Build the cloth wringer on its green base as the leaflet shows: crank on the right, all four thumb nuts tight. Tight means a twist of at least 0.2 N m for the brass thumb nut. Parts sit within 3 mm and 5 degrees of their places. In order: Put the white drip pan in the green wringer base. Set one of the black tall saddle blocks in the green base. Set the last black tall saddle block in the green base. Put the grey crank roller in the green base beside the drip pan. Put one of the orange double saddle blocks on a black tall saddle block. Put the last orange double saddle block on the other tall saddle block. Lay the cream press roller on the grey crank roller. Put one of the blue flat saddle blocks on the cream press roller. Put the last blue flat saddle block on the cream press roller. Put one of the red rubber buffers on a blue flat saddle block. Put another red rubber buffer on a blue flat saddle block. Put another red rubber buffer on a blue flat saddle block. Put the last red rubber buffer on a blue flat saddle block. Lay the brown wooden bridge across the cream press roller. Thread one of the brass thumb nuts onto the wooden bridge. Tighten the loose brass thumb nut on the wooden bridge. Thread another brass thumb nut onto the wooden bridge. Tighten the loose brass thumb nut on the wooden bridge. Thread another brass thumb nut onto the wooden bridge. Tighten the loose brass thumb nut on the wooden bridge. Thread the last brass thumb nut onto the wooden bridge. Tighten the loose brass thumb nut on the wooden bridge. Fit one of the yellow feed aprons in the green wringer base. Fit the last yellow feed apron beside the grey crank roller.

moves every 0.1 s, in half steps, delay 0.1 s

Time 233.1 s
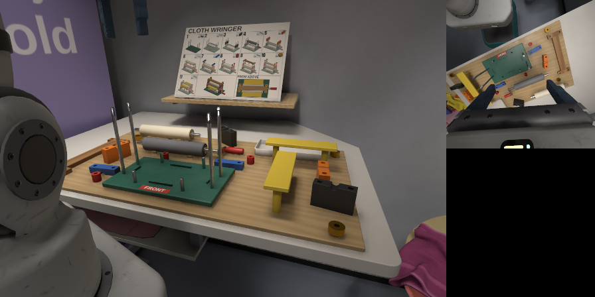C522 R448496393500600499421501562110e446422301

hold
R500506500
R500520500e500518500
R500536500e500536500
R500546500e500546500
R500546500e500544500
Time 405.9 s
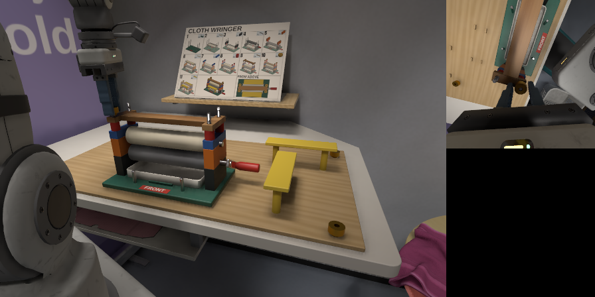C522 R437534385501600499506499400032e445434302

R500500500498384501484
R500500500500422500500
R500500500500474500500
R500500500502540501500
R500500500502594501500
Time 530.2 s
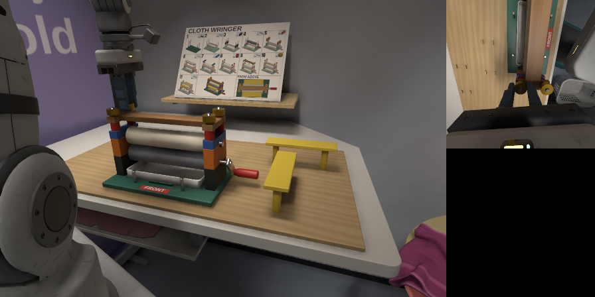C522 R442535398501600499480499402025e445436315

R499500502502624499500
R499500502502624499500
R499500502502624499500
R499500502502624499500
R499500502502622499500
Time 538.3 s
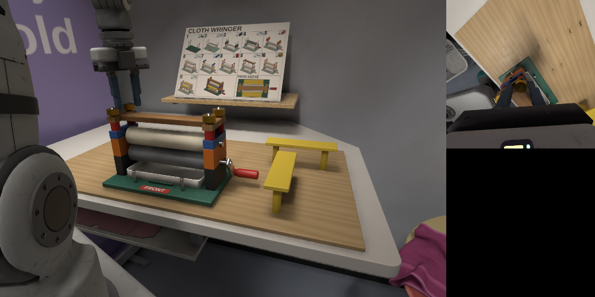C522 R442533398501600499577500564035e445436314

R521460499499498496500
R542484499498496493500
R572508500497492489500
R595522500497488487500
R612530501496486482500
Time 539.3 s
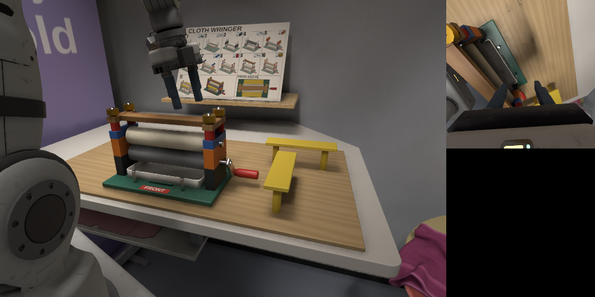C522 R481534398521598497564489576058e451437318

R624532502499482479500
R626532502499482479500
R624530502499482479500
R624530502501482480500
R615528503501482482500
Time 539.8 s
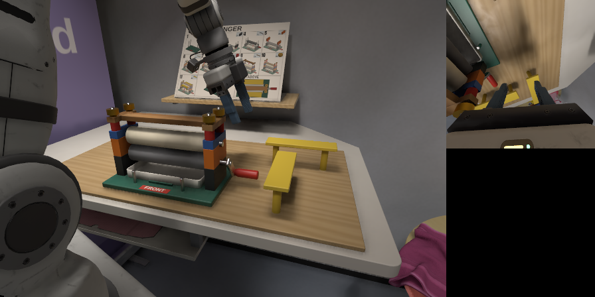C522 R513543398538593500548480585058e459440325

R605526503500484484500
R586522502502488486500
R568516501501490488500
R545510502503492490500
R526506503
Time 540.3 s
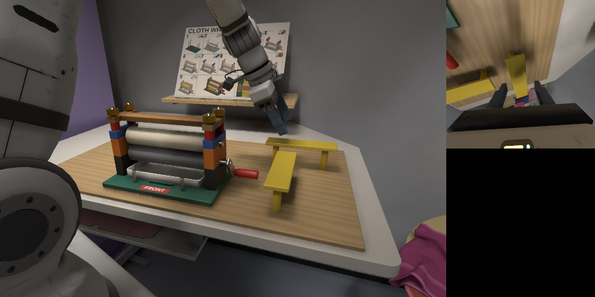C522 R538549399549587506534475591058e469444331

R512502501501498498500
hold
R500500500
hold
hold
R501512498499500498500
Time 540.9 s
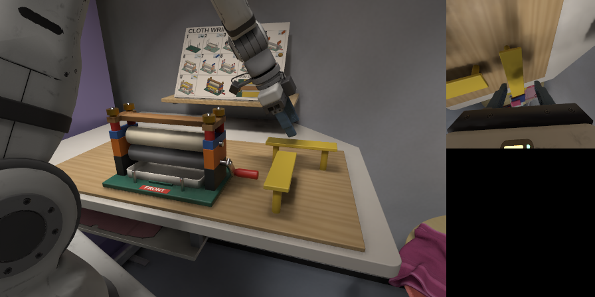C522 R542550399550586508531473591058e471444332

R499526496499500496500
R499542498499500496500
R499546498
R500540500
R500526500
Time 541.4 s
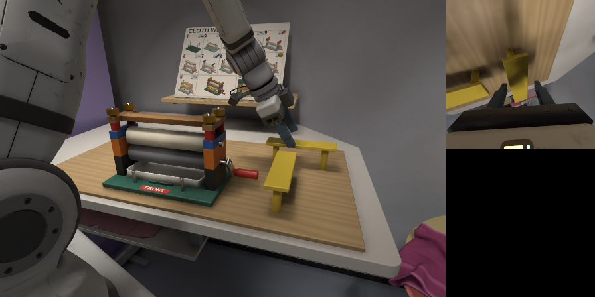C522 R542558399553585507531473591058e472447335

R500512500
R500504500
hold
R499500498500500500475
hold
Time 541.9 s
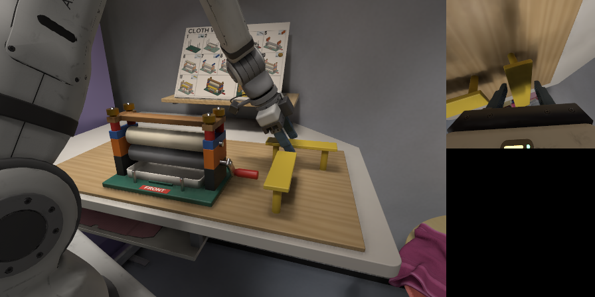C522 R542561399553585507531473591058e474448337

R500498500
hold
hold
hold
hold
R500490500
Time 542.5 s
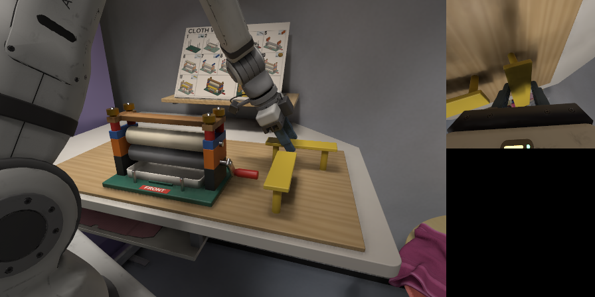C522 R542561399553585507531473591044e474448337

R500478500
R500458500
R501444498
R500440500
R500448500
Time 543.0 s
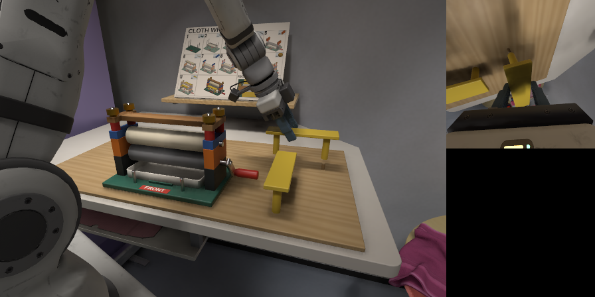C522 R542552399553585507531473591044e471445333

R500464500
R500476500
R500488500
hold
hold
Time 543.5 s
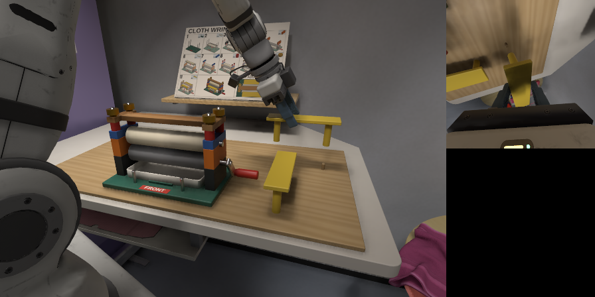C522 R542545399553585507531473591044e469443329

R500486500
R498468499
R491438496
R481414493
R458400485
R434404476
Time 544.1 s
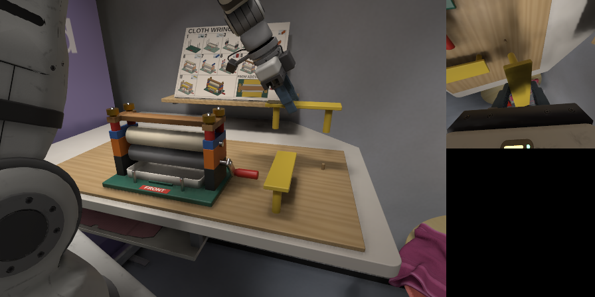C522 R540533398553585507531473591044e465440324

R409424470
R392446463
R382468461
R378480460
R376486459498500501500
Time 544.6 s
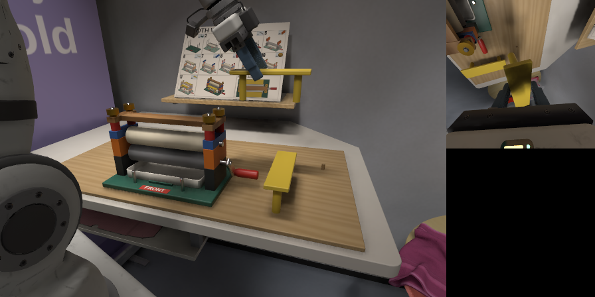C522 R516516390553584508531473591044e450435305

R377488457
R377488457
R376492459499500504500
R378502460
R382520461
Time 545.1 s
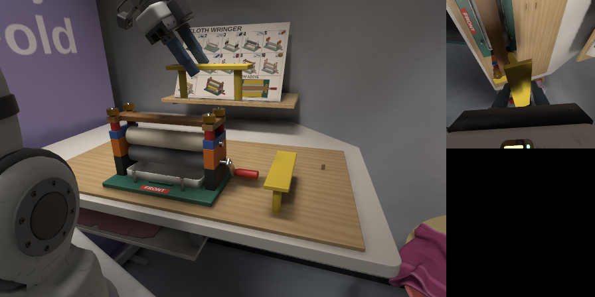C522 R484512379553585507530473591044e445434286

R393550466
R412578473498502501500
R443600481
R468610489
R486600496
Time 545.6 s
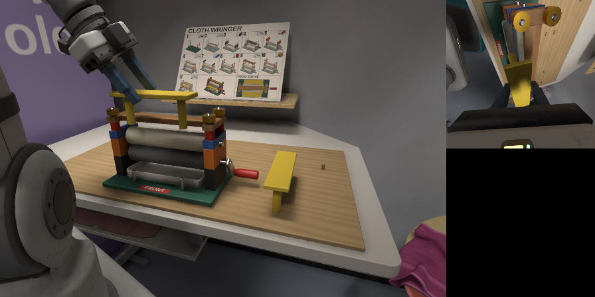C522 R460526371553585506531474592044e448434287

R494578498
R498552499
R498532499
R500514500
hold
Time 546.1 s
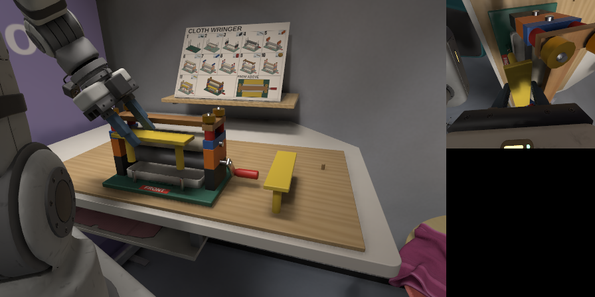C522 R458545371552585506531475592044e445434298

hold
R500500500
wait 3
R498508499
R498518499502498501500
R498522499
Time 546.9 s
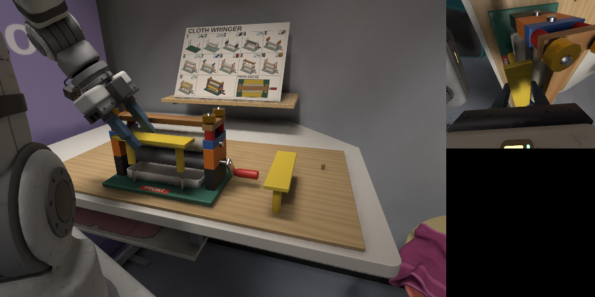C522 R458546371552585506531475592044e445434299

R500520500
R500518500501500498500
R500516500
hold
R500502500
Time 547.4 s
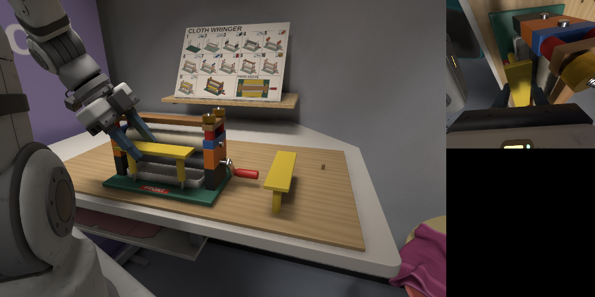C522 R458551370553585507530474592044e444435304

hold
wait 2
R500508500
R500518500
R500522500
R500522500500500500514
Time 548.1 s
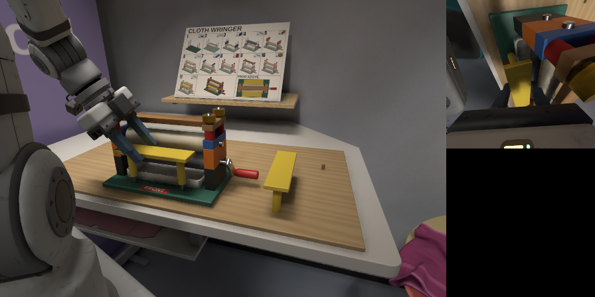C522 R458553371553585507530473592044e443435306

R500518500500500500504
R500514500
hold
hold
hold
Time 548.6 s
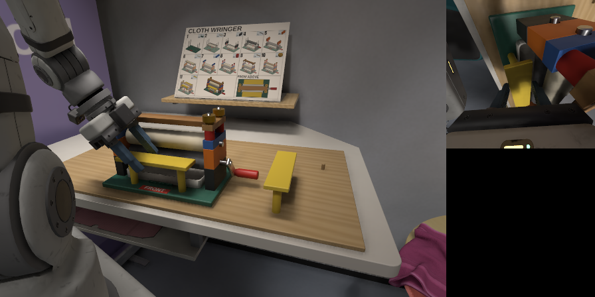C522 R458558371553585507530474592048e442435310

hold
R500500500
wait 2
R492488498
R484476498
R474458495
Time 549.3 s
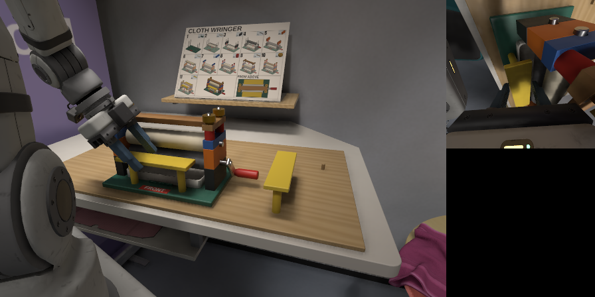C522 R457556370553585507530473591048e442435309

R468446496
R468438496
R472434497500500500510
R484424500
R497420505499496502500
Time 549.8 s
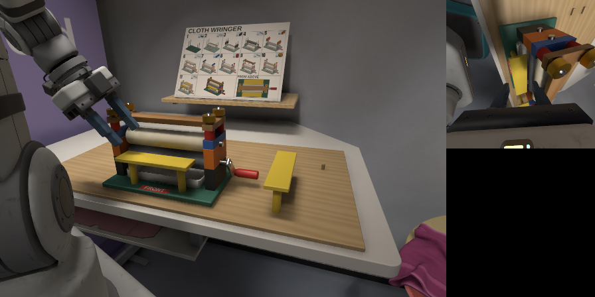C522 R449541369553585507530473591052e445434298

R512436524501488504500
R527458546500478506500
R543476571502468509500
R555486589503456511500
R565490598503448513500
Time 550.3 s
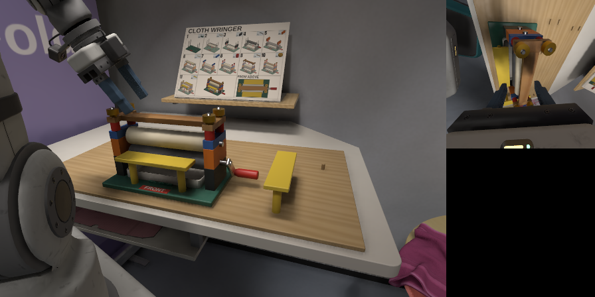C522 R455528381545588517514474596058e447434289

R571492593500442515500
R570492564498442514500
R568490532498446514500
R567490505498448514500
R569490483495448511500
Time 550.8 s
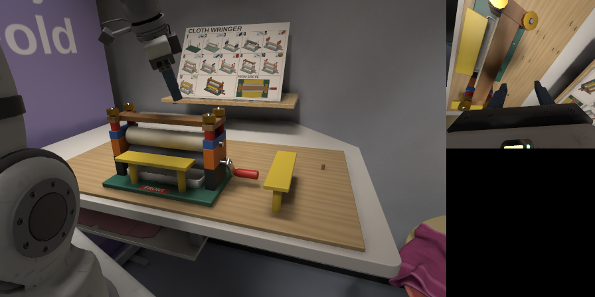C522 R471526397522593531475475593058e446434294

R569492466493446511500
R577490452491444510500
R590492443491442510500
R598492435489446510500
R601494430488450507500
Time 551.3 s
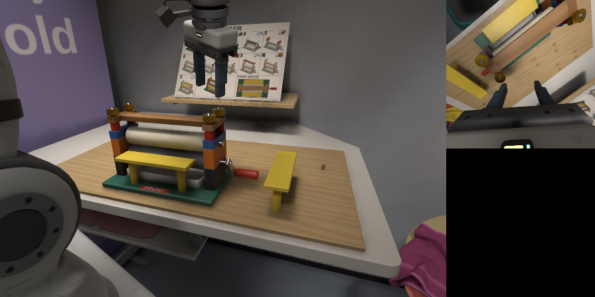C522 R494524386492596529433474569058e447434297

R602500428486452505500
R602508428486454505500
R594532434487460503500
R584558441487466501500
R561584456490474499500
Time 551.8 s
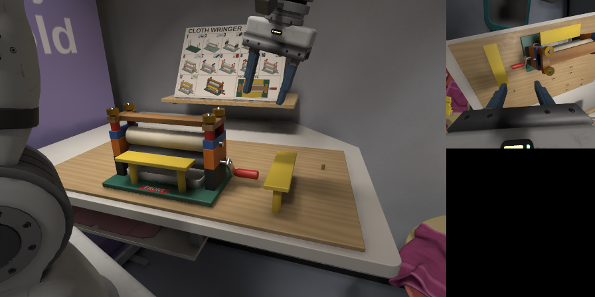C522 R519527368479597514412475541058e461436306

R541598471492482500500
R521592485496490499500
R508576494
R501552496499498498500
R501532498
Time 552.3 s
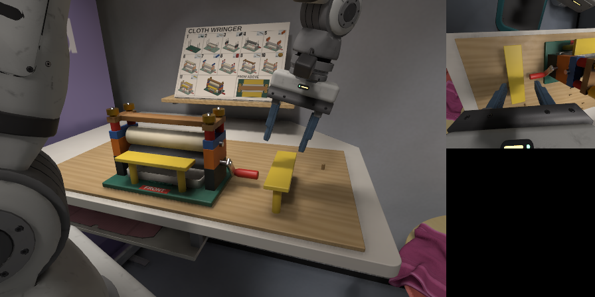C522 R527547363477597508408475532058e475440314

R500516500
hold
hold
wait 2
R500510500
R500522500499500502500
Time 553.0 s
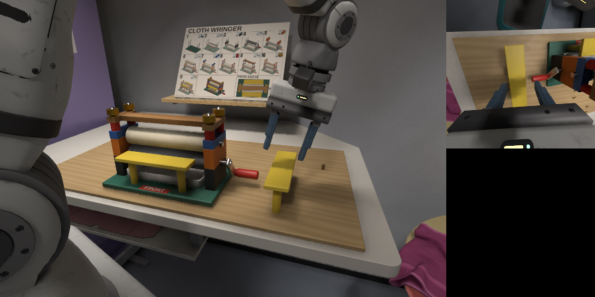C522 R527551363477597507408476531058e477441315

R500536500
R500542500
R500534500
R500522500
R500510500
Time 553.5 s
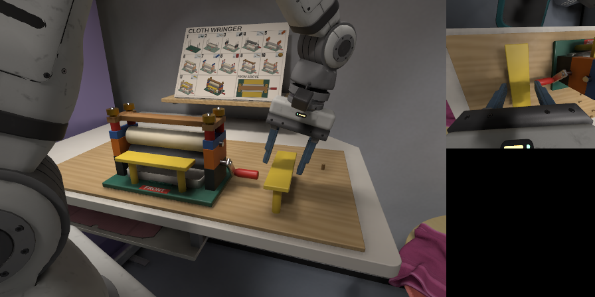C522 R527560363476597507408475531058e481443318

hold
hold
R498500499500500500475
hold
hold
hold
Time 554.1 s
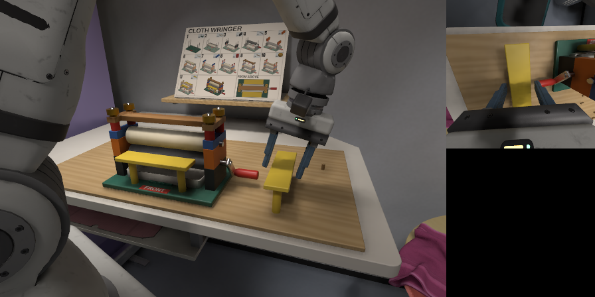C522 R526561363476597507408476531056e481444319

hold
hold
R502494501
R502484501
R500468500
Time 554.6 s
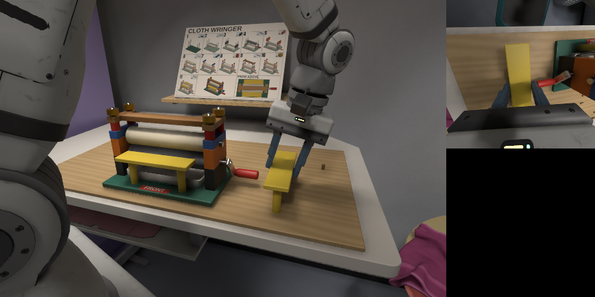C522 R527561363476597507408475531044e481444319

R500450500
R500442500
R500442500
R500456500
R500470500
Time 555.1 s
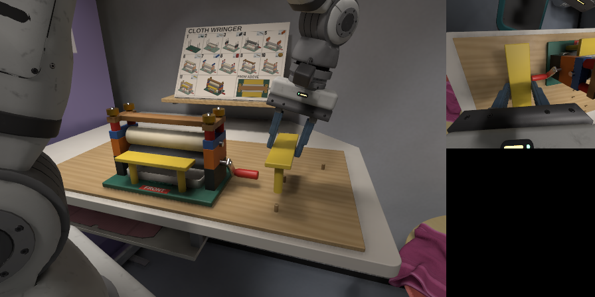C522 R527549363477597507408476531044e476441315

R500484500
hold
hold
hold
R498486499
R496472501500498500500
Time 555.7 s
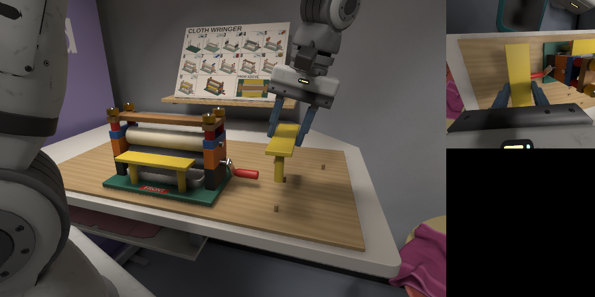C522 R527545363477597507408476531044e474440314

R483454508500488500500
R469446517500476500500
R449444530500460500500
R430448537500446500500
R420450545500436500500
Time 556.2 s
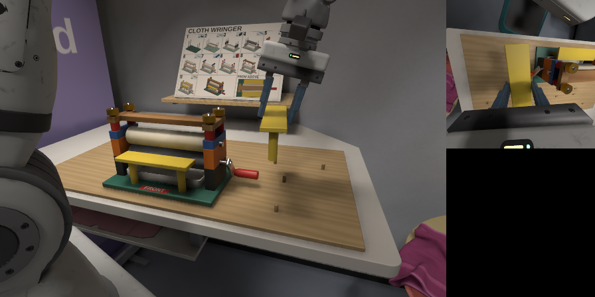C522 R520534366476597503404476516044e468438312

R417448546500434500500
R417448546500434500500
R417448546499432502500
R415448546499432502500
R417448546502434501500
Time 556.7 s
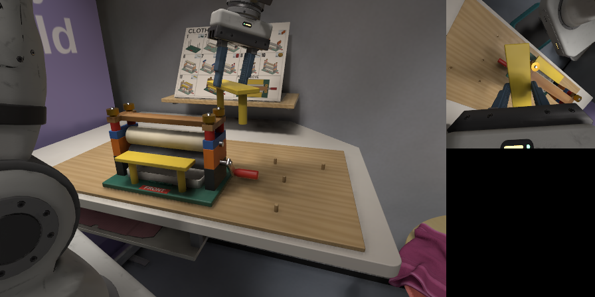C522 R501522377479597490410476464044e459437313

R417452546502434501500
R421462547499436502500
R429490543499442502500
R440522538500450500500
R454560527500462500500
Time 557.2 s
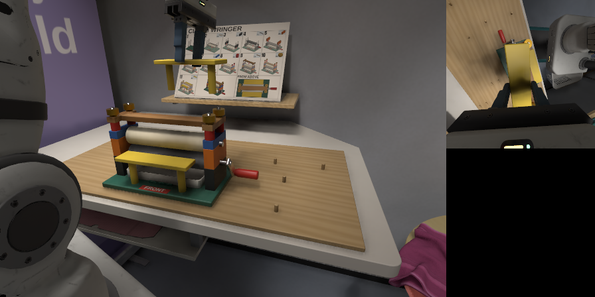C522 R478510391489597479450476417044e454437316

R470592521502474501500
R485606510502486501500
R495604503
R498590499
R500572500
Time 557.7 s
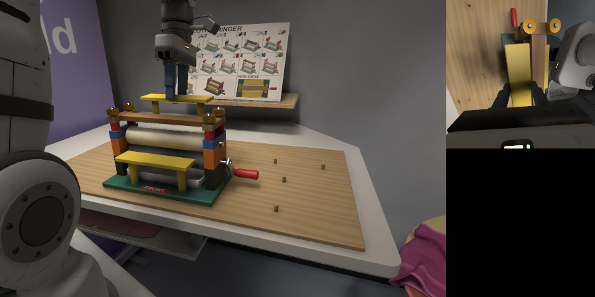C522 R471533395493597477469476408044e454439325

R500548500
R500528500500500500500
R500512500
hold
hold
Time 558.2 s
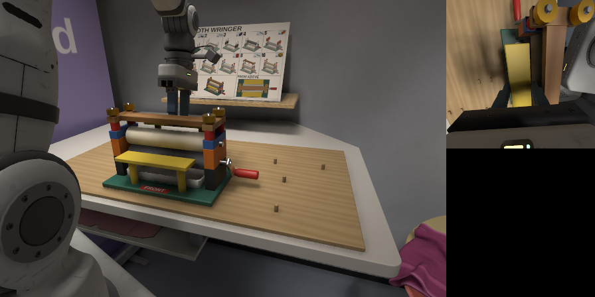C522 R471545395493597477469476408044e455441330

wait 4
R500506500
R500514500499500502500
R500518500
R502518499498500501500
R501518498
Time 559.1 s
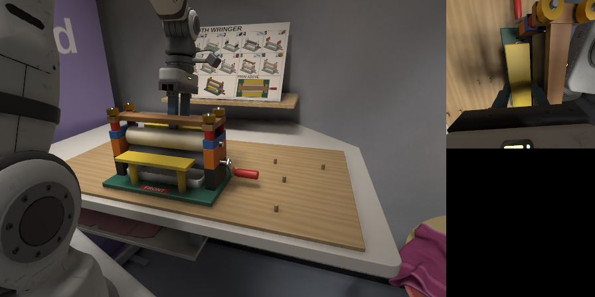C522 R471547395492597477469476408044e455442331

R500516500
R500512500
R500510500
hold
hold
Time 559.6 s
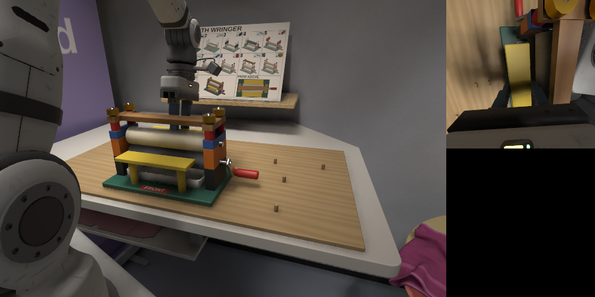C522 R471551395492597476469475408044e456443334

hold
hold
R500500500
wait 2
R500508500
R500516500
R500522500
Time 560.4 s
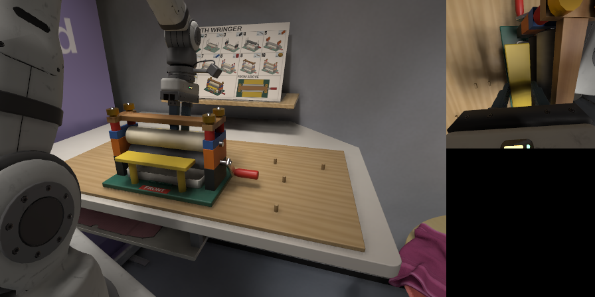C522 R471553395492597476469475408044e456443334

R500522500500500500514
R500518500500500500505
R500514500
hold
hold
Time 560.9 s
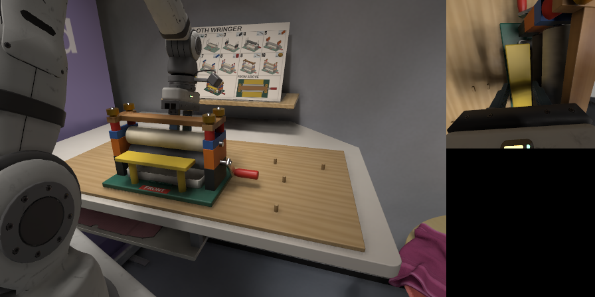C522 R471558395492597476469474408049e457444337

hold
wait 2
R501486502
R502470507
R503448511
R505434514
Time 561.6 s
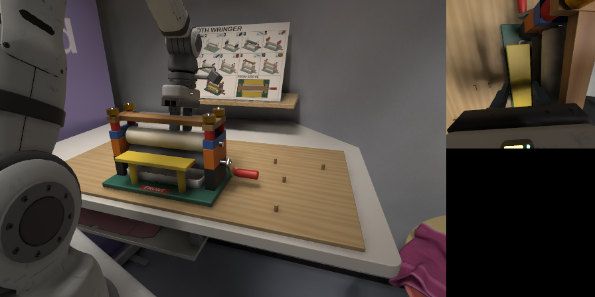C522 R471555395492597476469475408049e457444336

R505426514
R505422512
R504404509
R501388504502500501540
R502382509509500498540
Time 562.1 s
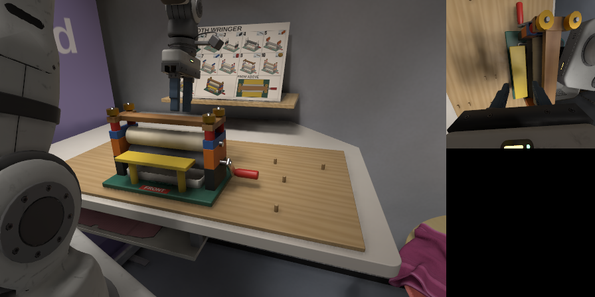C522 R473535399492597476469475408049e455441330

R506390516516500494540
R508412523523500492533
R510436525525500492500
R506462522520500493500
R506480516516500496500
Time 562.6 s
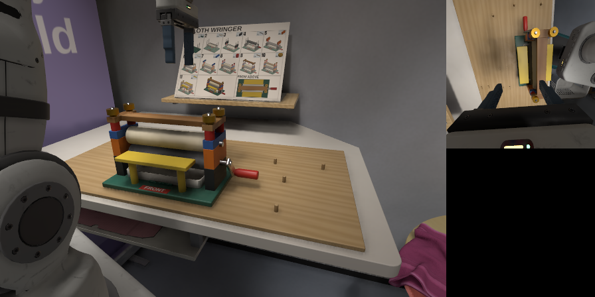C522 R474509403497600491468491406084e452437319

R502492509
hold
hold
R500500500
hold
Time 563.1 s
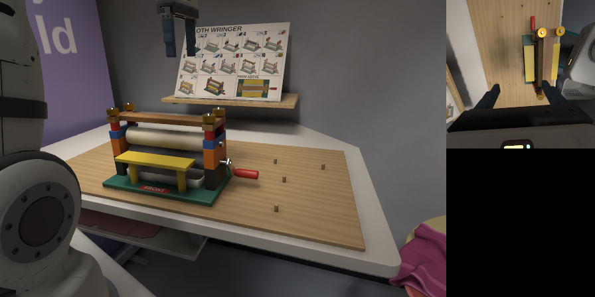C522 R475507406499600498468498405090e452437317

hold
hold
hold
hold
hold
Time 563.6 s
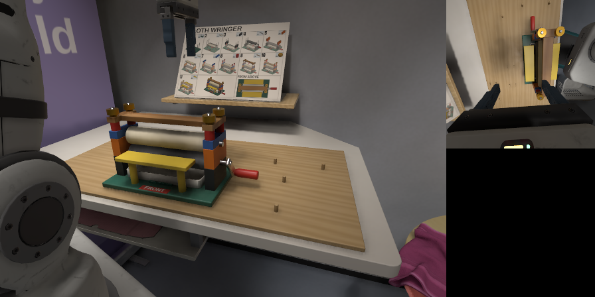C522 R475507406499600498468498405090e452437317

hold
hold
hold
hold
hold
